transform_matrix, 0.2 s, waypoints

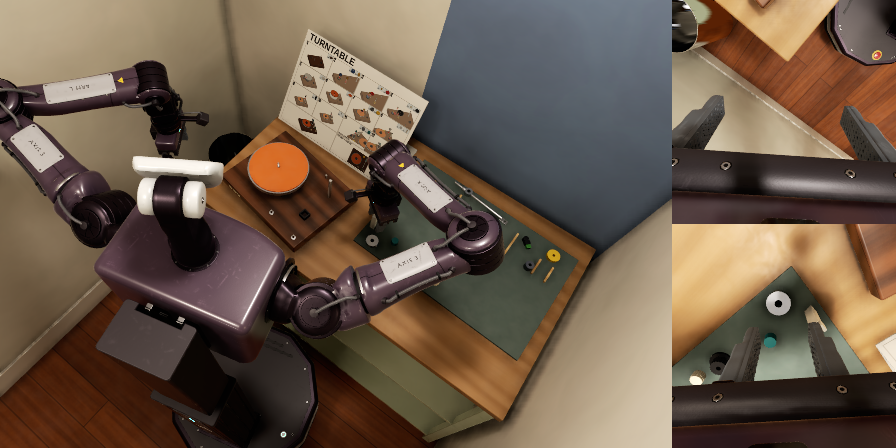R 446 -237 131, -1 2 -100, 77 64 0, 44. L 384 302 188, 0 0 -100, -94 -34 0, 110. Base. Camera -206 -314 1293, 45 13 -88, 38 -92 6
right matrix: -0.643 0.765 -0.010 0.446 0.765 0.643 0.017 -0.237 0.020 0.004 -1.000 0.131; gripper: 0.044
left matrix: 0.343 -0.939 0.001 0.384 -0.939 -0.343 -0.002 0.302 0.002 0.000 -1.000 0.188; gripper: 0.110
base: 0.000 0.000 0.000

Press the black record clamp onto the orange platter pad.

right matrix: -0.755 0.655 -0.003 0.441 0.655 0.755 0.009 -0.274 0.008 0.005 -1.000 0.120
